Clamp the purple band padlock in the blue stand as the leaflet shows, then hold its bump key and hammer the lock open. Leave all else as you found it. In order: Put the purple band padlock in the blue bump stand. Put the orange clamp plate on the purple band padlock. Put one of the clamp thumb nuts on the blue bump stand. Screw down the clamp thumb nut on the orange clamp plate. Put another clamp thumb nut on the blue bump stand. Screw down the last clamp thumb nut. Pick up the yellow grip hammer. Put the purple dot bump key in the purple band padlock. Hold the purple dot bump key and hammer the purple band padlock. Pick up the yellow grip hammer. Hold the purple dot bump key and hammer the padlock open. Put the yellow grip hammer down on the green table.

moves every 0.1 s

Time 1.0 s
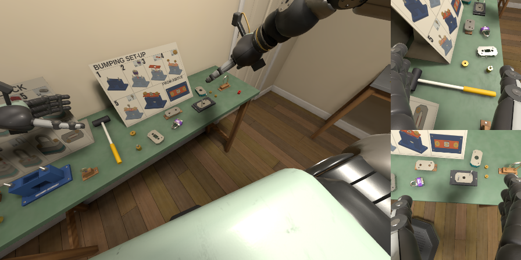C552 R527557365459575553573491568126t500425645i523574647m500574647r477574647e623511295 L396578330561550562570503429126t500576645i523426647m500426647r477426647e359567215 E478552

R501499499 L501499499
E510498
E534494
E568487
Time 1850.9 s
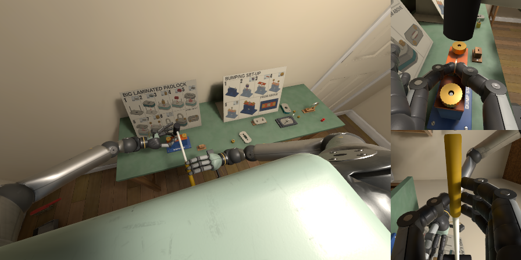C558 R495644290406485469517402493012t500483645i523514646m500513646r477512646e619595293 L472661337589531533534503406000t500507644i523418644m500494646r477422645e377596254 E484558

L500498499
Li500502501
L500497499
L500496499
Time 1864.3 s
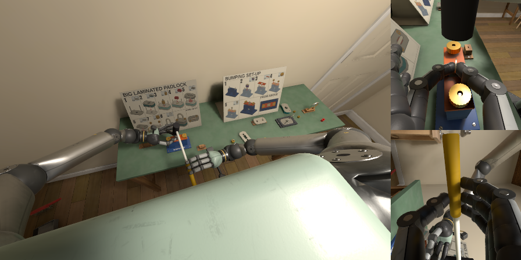C558 R495643291407494463509401493011t500483645i523513646m500513646r477512646e620592296 L472661338594530513512503401000t500507645i523420645m500494646r477422645e382592266 E484558

L500501497500488500500
L500500497500490501500
hold
hold
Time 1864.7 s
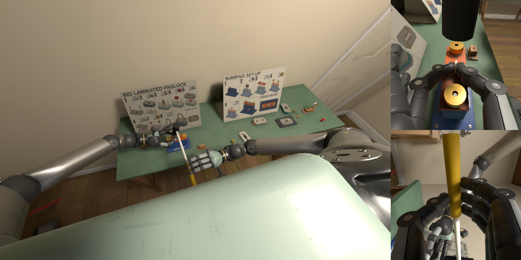C558 R495643291407494463509401493011t500483645i523513646m500513646r477512646e620592296 L472661338592531524524503403000t500507644i523420645m500494646r477422645e380594259 E484558

L500501498500494500500e497502492
L500501497500489500500
L500501497500492500500
hold
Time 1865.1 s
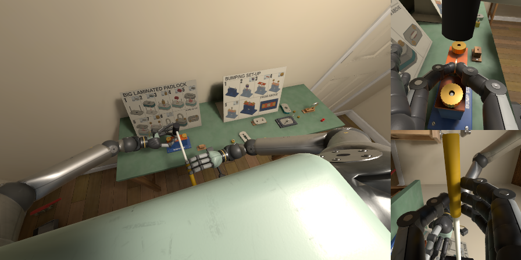C558 R495644291407494463510401493011t500483645i523514646m500513646r477512646e620592296 L472661337589531533533503406000t500507644i523420645m500494646r477422645e378596255 E484558

hold
hold
L500500499
L500499498
hold
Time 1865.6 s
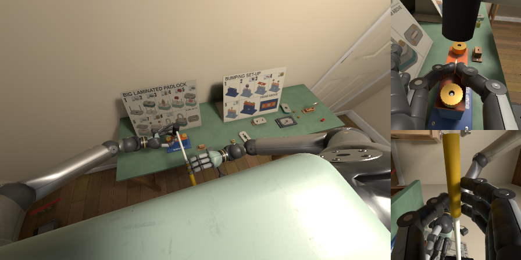C558 R495644291407494463510401493011t500483645i523513646m500513646r477512646e620592296 L472661337589531533534503406000t500507644i523420645m500494646r477422645e378596254 E484558

hold
hold
L500499499
hold
hold
L500498499
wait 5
L500497499
hold
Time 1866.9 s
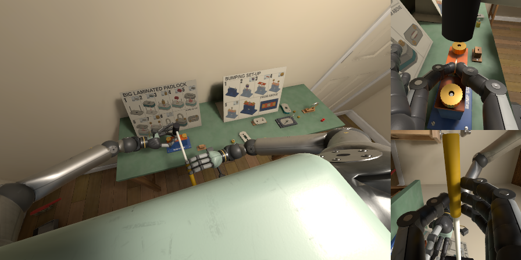C558 R495644290407494463509401493011t500483645i523513646m500513646r477512646e620592296 L472661337589531533534503406000t500507645i523420645m500494646r477422645e378596254 E484558

hold
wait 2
L500497499
hold
hold
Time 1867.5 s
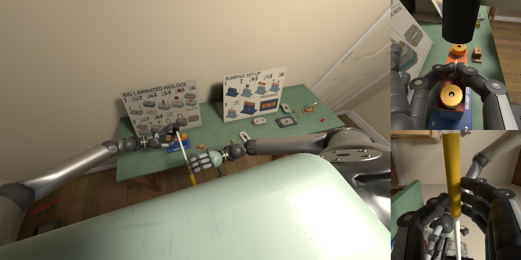C558 R496644290407494463509401493011t500483645i523513646m500513646r477512646e620592296 L472660337589531533533503406000t500507645i523420645m500494646r477422645e378595254 E484558

hold
L500499498
hold
L499500499
hold
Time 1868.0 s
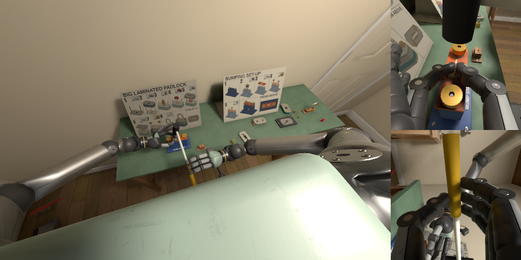C558 R495644290407494463509401493011t500483645i523513646m500513646r477512646e620592296 L472661337589531533533503406000t500507645i523420645m500494646r477422645e377596254 E484558

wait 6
Lt500484492i500501500m500527484
Lt500488494m500522488
Lt500490496i500501500m500518491
Lt500492497i500501500m500515492
Lt500493497m500513493
Lt500494497m500512494
Lt500494498m500511495
Lt500495498i500499500m500510495r500499500
Li500498499r500498499
Lt500495498i500497499m500509496r500497499
Li500496498r500496498
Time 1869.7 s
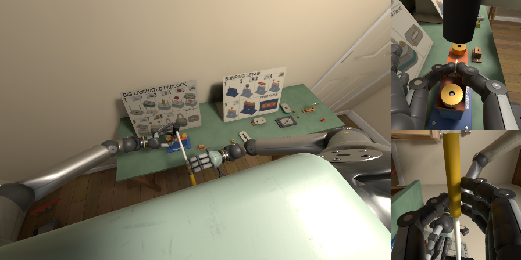C558 R495644291407494463509401493011t500483645i523513646m500513646r477512646e620592296 L472661337589531533534503406000t500508645i523420644m500493646r477420644e377595254 E484558

L500500500500505500500i500496498r500496498
L499500501500510500500t500496498i500496498r500496498
L500500501500508500500m500509496
Li500498499m500508496r500498499
